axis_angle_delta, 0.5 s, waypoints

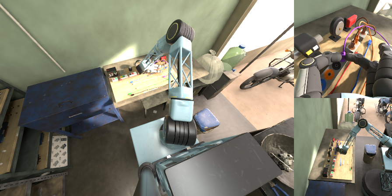R 838 -199 57, 52 -70 -49, -79 -62 5, 6, tips 0 -16 157, 30 106 171, 0 14 159, -30 105 171. Camera 4 181 849, 48 -17 -86, -33 -94 0

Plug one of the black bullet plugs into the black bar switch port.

position: 0.0 -0.1 0.0; rotation: 0.41 -0.44 -0.79 0.1; gripper: 1.7; thumb: 0.0 -0.5 0.1; index: 0.0 1.9 -1.4; middle: 0.0 0.5 0.1; ring: 0.0 1.9 -1.4
